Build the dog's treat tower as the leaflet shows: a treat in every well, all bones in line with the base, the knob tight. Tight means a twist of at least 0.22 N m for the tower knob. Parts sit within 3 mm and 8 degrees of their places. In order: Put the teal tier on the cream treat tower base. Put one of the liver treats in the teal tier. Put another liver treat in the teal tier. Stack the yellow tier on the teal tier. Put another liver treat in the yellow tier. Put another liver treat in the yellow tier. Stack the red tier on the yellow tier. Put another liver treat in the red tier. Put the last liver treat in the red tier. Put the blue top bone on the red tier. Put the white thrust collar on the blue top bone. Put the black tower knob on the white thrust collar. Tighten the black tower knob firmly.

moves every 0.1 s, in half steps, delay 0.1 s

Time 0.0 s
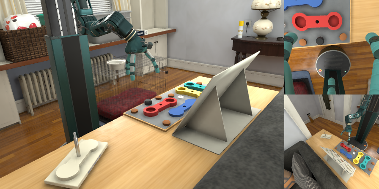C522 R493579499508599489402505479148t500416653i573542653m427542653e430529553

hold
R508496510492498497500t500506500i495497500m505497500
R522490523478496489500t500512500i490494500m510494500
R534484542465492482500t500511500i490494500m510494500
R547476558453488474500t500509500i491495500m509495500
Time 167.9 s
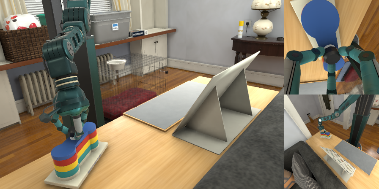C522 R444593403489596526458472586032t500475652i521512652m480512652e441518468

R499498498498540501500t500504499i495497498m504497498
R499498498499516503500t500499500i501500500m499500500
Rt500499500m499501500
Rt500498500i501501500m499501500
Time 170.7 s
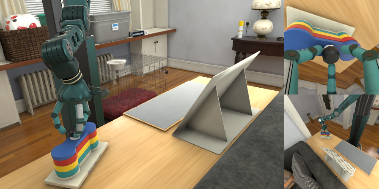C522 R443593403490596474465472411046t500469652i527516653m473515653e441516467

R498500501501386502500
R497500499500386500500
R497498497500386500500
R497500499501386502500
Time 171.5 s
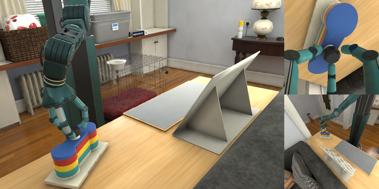C522 R443593403527596493593472476046t500469652i527516653m473516653e441516466

R501500497498386501500
R501502497500386500500
R503500497500386500500
R503500497498386501500
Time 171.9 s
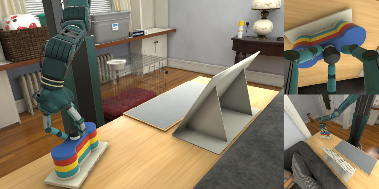C522 R443593403523596516580472553046t500469652i527516653m473516653e441517467

R503500497498390501500t500503500i497498500m503499500
R502500499500408500500t500508500i492495500m507496500
R500500500499432498500t500502499i497498499m503498499
R500500500499464498500t500507498i491495497m509495497
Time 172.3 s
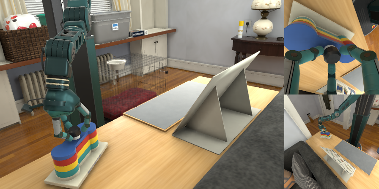C522 R443593403506596527524472593037t500474653i523514653m477513653e441517468

Rt500511495i486492493m514492493
Rt500510497i488493495m512493495
R498498501500508500500
R498498501500530500500
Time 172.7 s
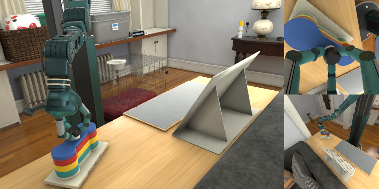C522 R443593403504596527514472595033t500475651i521512652m479512652e441518468

R496498502500554500500
R497498503500582500500
R497498503502604499500
R497498503503612501500
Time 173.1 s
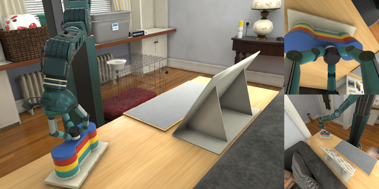C522 R443593403517596522556473578033t500475652i521512652m479512652e441518468

R498498505501614502500t500509497m512493495
R500498504500614500500t500510496i487492494m514492494
R500498504500614500500t500512495i485491492m515491492
R502498504502614499500i484491492m516490492
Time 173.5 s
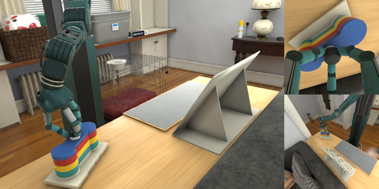C522 R443593403528596502596472511032t500476652i521512652m479512652e441518468

R503498503502614499500m516490492
R503496503502614499500
R505496502499612498500
R504496500499612498500
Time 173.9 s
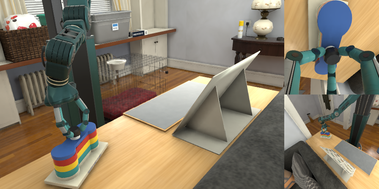C522 R443593404520596482572473436032t500476651i521512652m479512652e442516467

R504496500499612498500
R506496498499614498500
R505496496499614498500
R505496496498614496500
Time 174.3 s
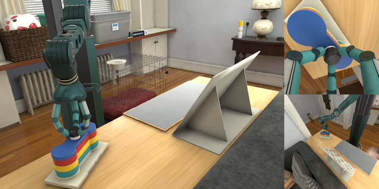C522 R443593404499596473501473404032t500476651i521512652m479512652e442516466

R504496494497614497500
R502496495497616499500
R501496493497616499500
R501496493497614499500
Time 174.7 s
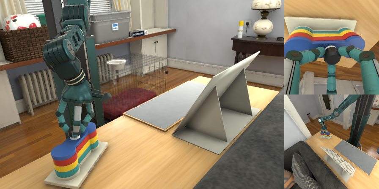C522 R444593404479596482430473435032t500476651i521512652m479512652e441516466

R499496492497614499500
R497496493497614499500
R497496493496616502500
R495498493496616502500
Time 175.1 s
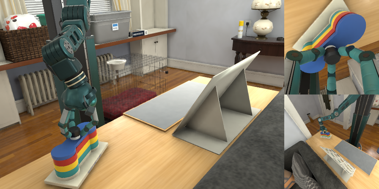C522 R444593403473596504404473508032t500476651i521512652m479512652e441516466

R496498495496614502500
R494496496498614501500
R494496496498610501500
R495498498498594501500
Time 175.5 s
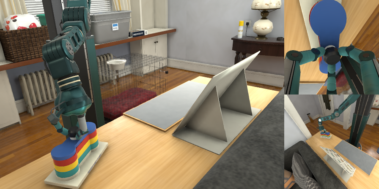C522 R444593403484596523442472577032t500475651i521512652m479512652e441517467

R496496500499572503500t500509497i489493495m512492494
R497496499499540503500t500503499i496497498m504497498
R497498499499516503500t500499500i501500500m499500500
Ri501501500
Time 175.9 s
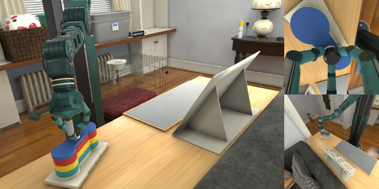C522 R444593403495596527480472594034t500475652i522512652m478513652e441518468

Rt500498500i501501500m499501500
R500498500t500498500i502501500m499501500
Rt500497500i503501500m498501500
hold
R500500500500496500500t500499500
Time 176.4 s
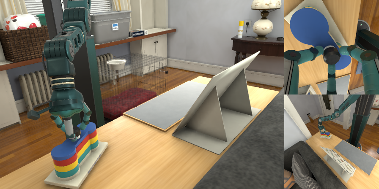C522 R443593403494596527481472594040t500471652i524514652m475514652e441518468

R501500502500474500500t500499500i501501500m498501500
R503500501500448500500i502501500
R503500503500418500500t500499501
R503500503502398499500t500499501
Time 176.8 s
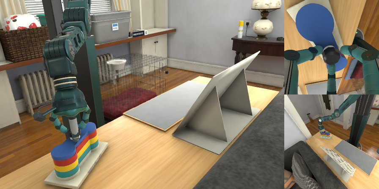C522 R443593403487596525457472586044t500470652i526515652m474515652e441518468

R503500503502388499500
R503498501499386498500
R502500504499386498500
R500500504500386500500
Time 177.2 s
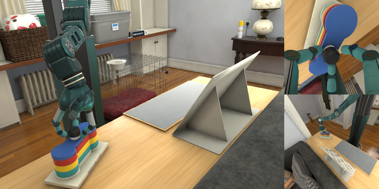C522 R444593403473596508408472527045t500469653i527516652m473515653e441517468

R500500504502386499500
R500500504502386499500
R497498503500386500500
R497498503500386500500
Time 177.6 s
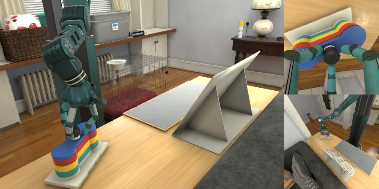C522 R444593403477596485419472449045t500469653i527516652m473515653e441516467

R497500503502386499500
R496500502502386499500
R496498500500386500500
R497498499500386500500
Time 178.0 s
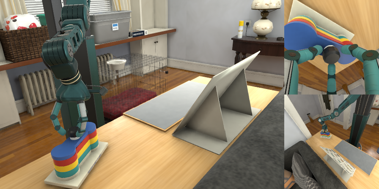C522 R443593403496596473484472405045t500469653i527516652m473515653e441515466

R498500501501386502500
R499500498500386500500
R499500498500386500500
R499500498500386500500
